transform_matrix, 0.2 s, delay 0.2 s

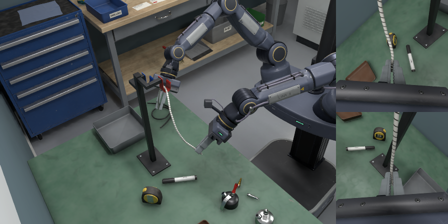R 684 -290 1049, 69 27 -67, 61 -72 34, 5. L 737 -11 1059, 66 -29 -70, -68 -61 -40, 5. Camera 1243 522 1897, -44 -60 -67, -75 66 -9
right matrix: 0.386 0.609 0.692 0.684 0.643 -0.716 0.272 -0.290 0.662 0.340 -0.668 1.049; gripper: 0.005
left matrix: 0.313 -0.684 0.659 0.737 -0.736 -0.613 -0.286 -0.011 0.600 -0.396 -0.696 1.059; gripper: 0.005

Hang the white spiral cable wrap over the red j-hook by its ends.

right matrix: 0.474 0.633 0.612 0.705 0.534 -0.759 0.372 -0.234 0.700 0.150 -0.698 1.022; gripper: 0.000
left matrix: 0.527 -0.661 0.533 0.728 -0.624 -0.728 -0.285 -0.064 0.576 -0.183 -0.796 1.030; gripper: 0.000
